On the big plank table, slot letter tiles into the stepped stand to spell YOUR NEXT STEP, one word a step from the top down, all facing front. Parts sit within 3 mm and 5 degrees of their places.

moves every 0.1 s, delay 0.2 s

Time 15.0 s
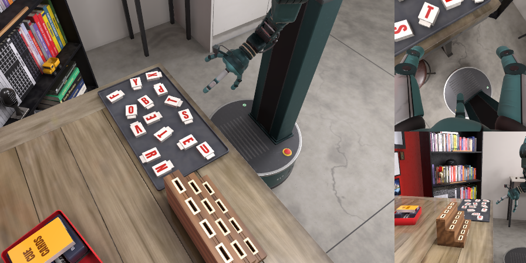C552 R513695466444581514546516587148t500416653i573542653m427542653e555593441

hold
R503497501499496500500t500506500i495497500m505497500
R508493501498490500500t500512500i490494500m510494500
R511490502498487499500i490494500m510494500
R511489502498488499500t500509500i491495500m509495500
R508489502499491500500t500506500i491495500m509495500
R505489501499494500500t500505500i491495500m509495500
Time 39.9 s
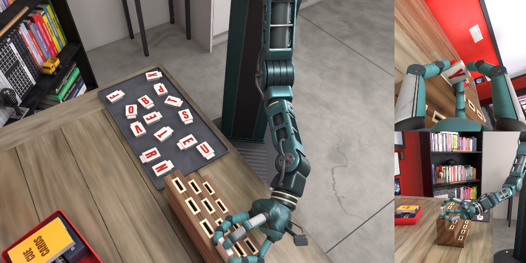C552 R512664302416502446452450572044t500468652i521512650m470517652e550642411

R500498500m499501501
R502497502i506504502
R507497506i503502501
R513496509t500499500
R518494512
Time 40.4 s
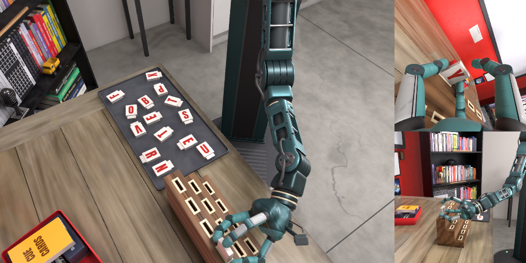C552 R512663302416502446452450572056t500464653i530518652m468519653e550643412

R514493520499503498500
R502494531497508494500
R486495542495513490500t500498500i503502500m498501500
R473496550493517487500
R464496553492519485500t500498500i502501500
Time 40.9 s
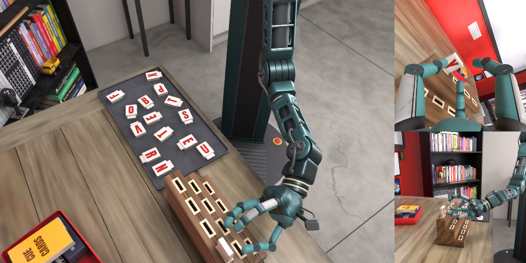C552 R518661311414504450454453575057t500463653i532518653m468519653e552647419

R460496554492520484500
R459498553491521484500
R458499552491522484500
R457501551491523483500
R456503551491523482500
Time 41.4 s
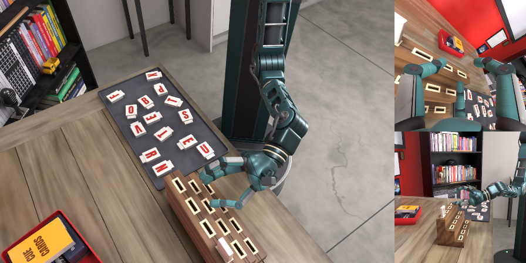C552 R501660339406524477471475592062t500461653i534520653m466520653e549653433

R454508550491523482500
R453511547492523481500
R452516544493522480500
R451521541494520480500
R451526540495519479500
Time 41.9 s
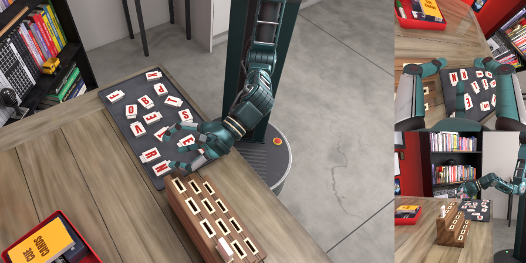C552 R479663365415552507505495600062t500461653i534520653m466520653e544654440

R452529539495518478500
R455530540493517478500
R458531544492516478500
R461529549491516478500
R465526553489516479500
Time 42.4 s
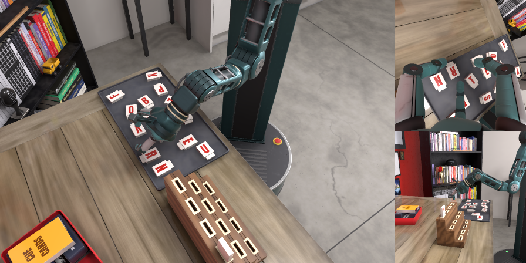C552 R456677387446581523536497593062t500461653i534520653m466520653e532652438

R469522557488517481500
R474518562487518483500
R478512564487518486500
R482509565487518488500
R486507557490516492500
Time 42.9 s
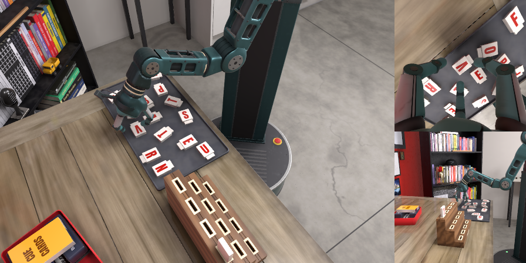C552 R440691414484598515561497579062t500461653i534520653m466520653e518650445

R490508546493513495500
R495512529496509497500
R498518514
R500518503
hold
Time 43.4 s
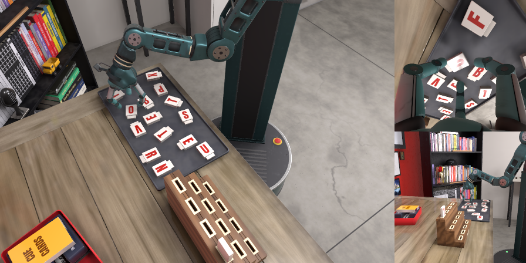C552 R434696440500600500579500562062t500461653i534520653m466520653e513649455

hold
hold
R500500500
R500502499
R499505498500499501500
R499508498
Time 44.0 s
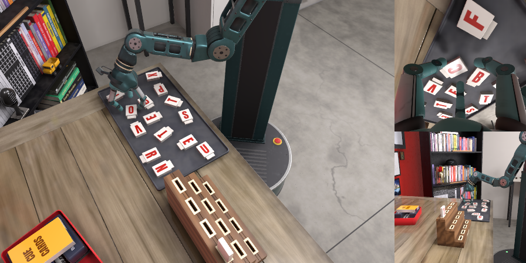C552 R434700441500600500579500561062t500461653i534520653m466520653e513649456

R500512499
R501512500
R500509500
R500505500
hold
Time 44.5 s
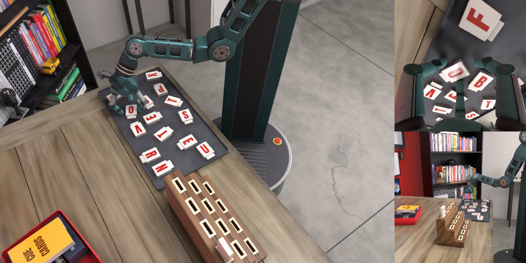C552 R434705440500600500579500562062t500461653i534520653m466520653e514649455

R500503500
Rt500503500i498499500m502499500
Rt500509500i493496500m507496500
Rt500513500i490494500m510494500
Rt500513500i490494500m510494500
Rt500506500i490494500m510494500
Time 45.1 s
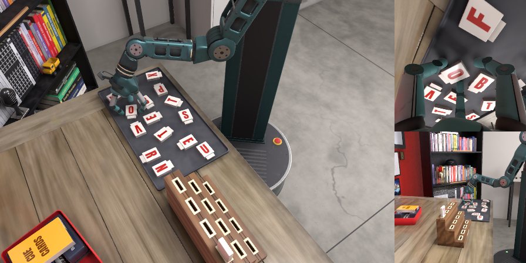C552 R434705440500600500579500562059t500464653i533519652m466519652e514649455

Rt500505498i495497498m506496498
Rt500515493i484491492m520489491
Rt500526487i475486483m531482482
Rt500528486i475486483m533481480
R500496500t500527486i479488486m533481480
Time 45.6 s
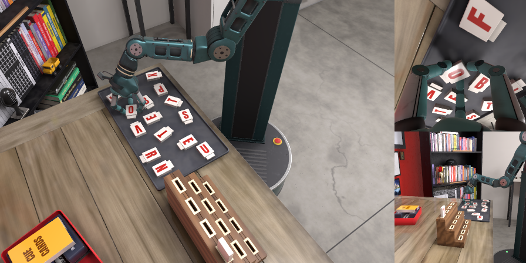C552 R434705440500600500579500562036t500472652i517510649m473516652e514649455

R501489500
R500481500i481489488
R500477500
R500483500
hold
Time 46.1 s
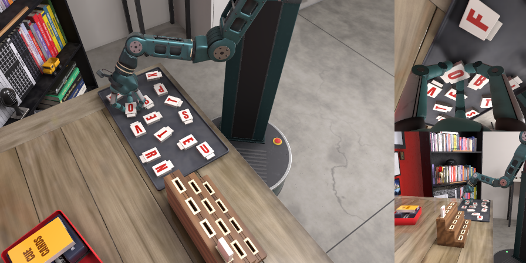C552 R434702440500600500579500562034t500473652i516509648m473515652e514649455

hold
R500500500
R500498498501499501500
R499492485505493505500
R499487468510486510500m533480480
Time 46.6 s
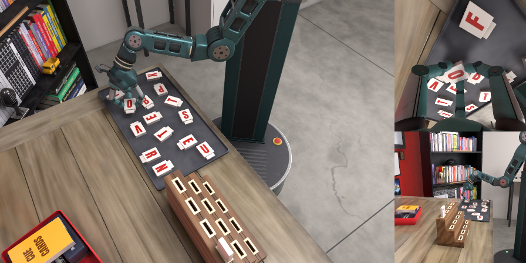C552 R434697440499600501578500562034t500473652i516509648m473515652e513649455

R502485448513479513500i481490489m533480480
R507486436513475514500m532480480
R509487430513473516500m532479480
R510487430513473518500i481490489m532479480
R512484432513472522500i481490489m532479480
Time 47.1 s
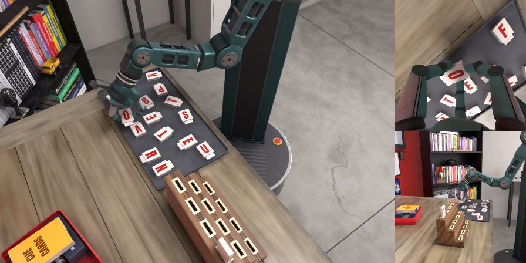C552 R434691418478596515556500583034t500473652i516509648m473515652e517650448

R514479434513472526500i481490489m532479479
R518473438512473529500i481490489m532479479
R522467442511474530500i481490489m532479479
R529464448509476530500i481490489m532479479
R535462453507478529500i481490489m532479479
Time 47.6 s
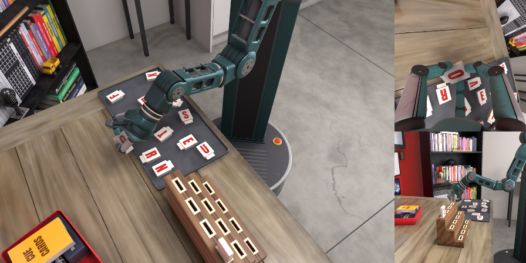C552 R440679384432572515512491599034t500473652i516509648m473515652e526651438

R540464457506479526500i481490489m532479479
R544466459505479524500i481490489m532479479
R547470459505480522500i481490489m532478479
R550474460505481520500i481491489m532478479
R552478459504482518500i481491490m532478479
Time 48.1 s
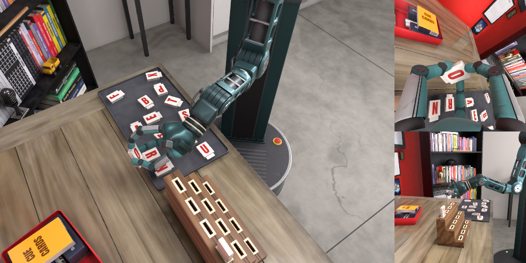C552 R461659358405529487479475595034t500473652i516509648m473515652e539654440

R553482459504482516500i481491490m532478479
R553488457504483514500t499527486i481491490m532478479
R552493455505484512500t499527486i481491489m532478479
R549500452505486509500t499527486i481491489m532478479
R545504452506487507500t499527486i481491490m532478479
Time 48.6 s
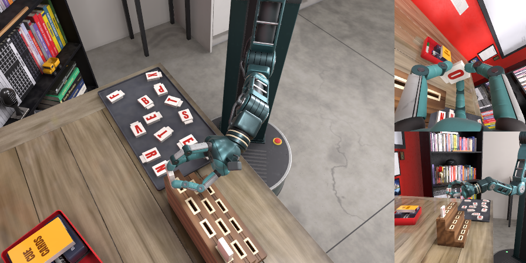C552 R485650338408506462462461584034t500473652i516509648m473515652e544654439

R535509458505490505500t499527486i482491490m532478479
R524514468504493503500t499527486i482491490m532478479
R512519483t499527486i482491490m532477479
R504521495t499527486i482491490m532477479
R500515500t499527486i482491490m532477478
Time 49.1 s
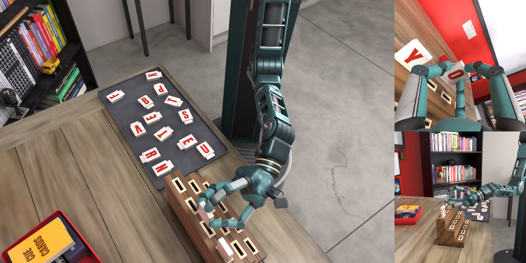C552 R503655316415501447454450573034t500473652i516509649m473515652e547650426

Rt499527486i482491490m532477478
Rt499527486i482491491m532477479
Rt499527486i482491491m532477479
Rt499527486i482492491m532477479
R499502501502500498500t499527486i482491490m532477478
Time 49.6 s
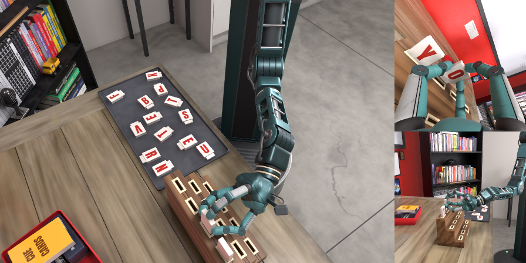C552 R503659316416501446453450573034t500473652i516509649m473515652e547650426

R499503501503500496500t499527486i482492490m532477478
R499503500t499527486i482492490m532477478
R499503499501500498500t499527486i482492490m532477479
R500506500t499527486i483492491m532477479
R500507500t499527486i483492491m532477479
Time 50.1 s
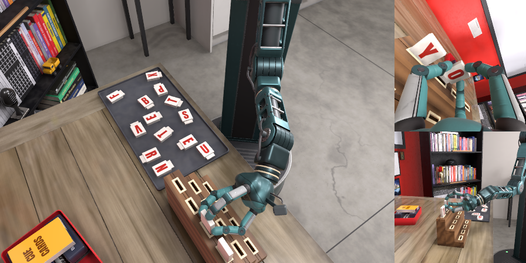C552 R503660316416506446451450572034t500473652i516509649m473515652e546650425

R500508500t499527486i483492491m532477479
R500507500t499527486i483492491m532477479
R500505500t499527486i483492491m532477479
Rt499527486i483492491m531477479
R500501500t499527486i483492491m531477479
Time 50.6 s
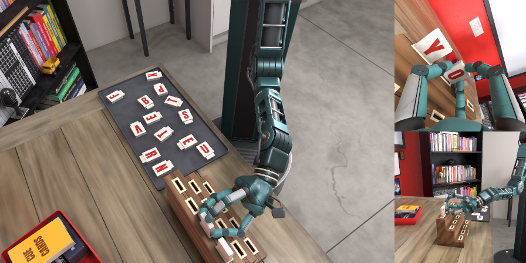C552 R503664316416506447451450571034t500473652i516509649m473515652e546650425

Rt499527486i483492491m532477479
Rt499527486i483492491m532477478
Rt499527486i483492491m532477478
Rt499521491i487494494m525482486
Rt500507497i495498498m509493496
Rt500499500i501500500m500500501
Rt500499500m499500500
Rt500499500i501501500m499501500
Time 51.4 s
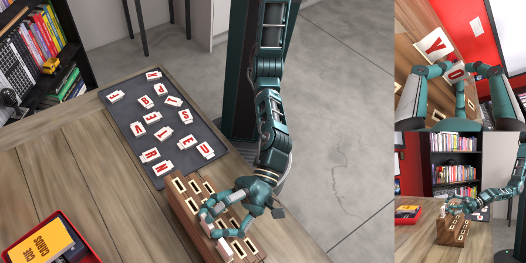C552 R503664316416506447451450571035t500473652i517510649m473516652e546650425

Rt500499500i502501500m499501500
Rt500496500i506504501m497502500
Rt500495500i509505502m496502500
Ri509505502m496502500
Ri507504502m499501500
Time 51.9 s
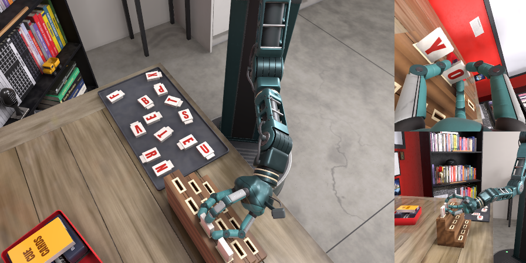C552 R503664316416506447451450571044t500468652i521512650m470518652e546650425

Rt500497500i506504501m499501500
Rm501500500
R500498501
R504496504i502501500
R510495507
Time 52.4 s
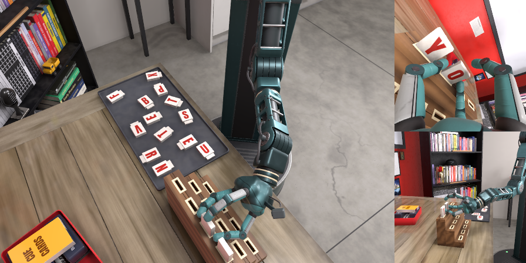C552 R503664316416506447451450571056t500464652i530518652m467519652e546650425

R516494511
R519493515500501498500
R512499525499505489500
R503506536497511479500t500497500i502501500m498501500
R492515548495517470500
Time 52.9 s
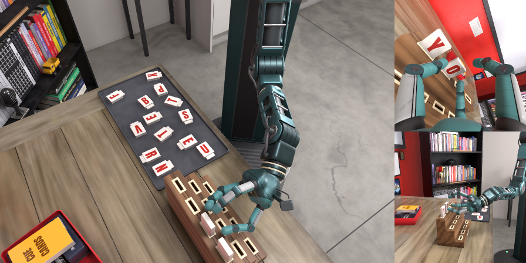C552 R508661320416507447451450571058t500463652i532519652m468519652e548651430

R487520556495521464500t500498500
R485522560495524461500
R486522561496525461500
R486523561496527461500
R485524561497529461500
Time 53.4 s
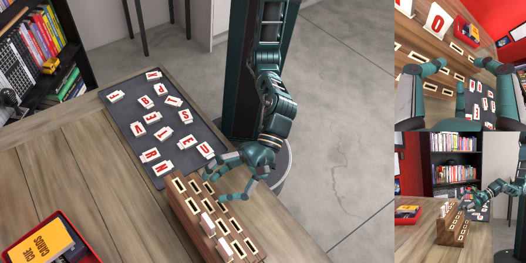C552 R506670345418549469456482588062t500460652i534520652m466520652e548655443

R485525558497531462500
R486526557497532463500
R489527556497532464500
R492526553497531467500
R495525543498526474500
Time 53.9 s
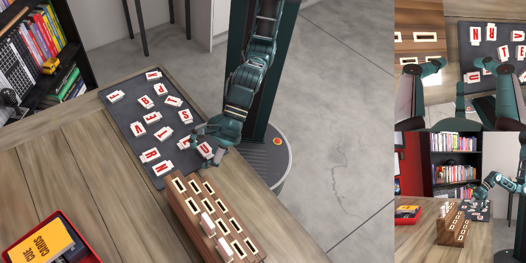C552 R501683377460592496503506600062t500460652i534520652m466520652e546656454

R498525531499519482500
R500525516500511491500
R500523506
R500515501
hold
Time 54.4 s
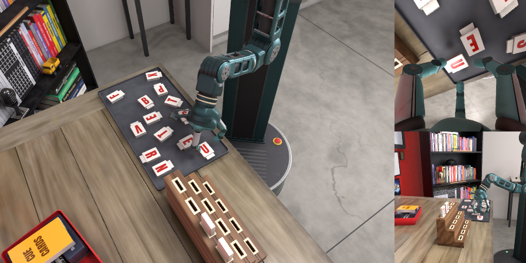C552 R500697396500600499543500590062t500460652i534520652m466520652e550656460

hold
hold
hold
R507499507505500497500
R514499514510500495500
